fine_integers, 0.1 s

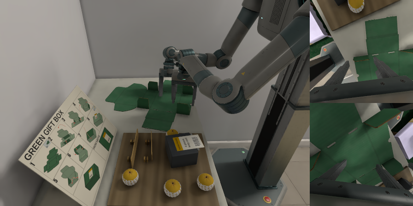R 557 -132 42, 8 40 -91, -57 77 29, 116. L 476 0 83, -1 0 -100, 96 -28 -1, 96. Base. Camera 635 897 689, 0 -83 -56, -100 1 -1
55651,-13209,4152,-8479,27674,5457,11597,47600,-19,8338,-25123,-18797,78,9593,0,0,0

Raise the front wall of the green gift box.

55152,-13049,1876,-8492,27645,5359,11597,48095,76,5169,-25121,-18813,51,9593,-2,-6,2
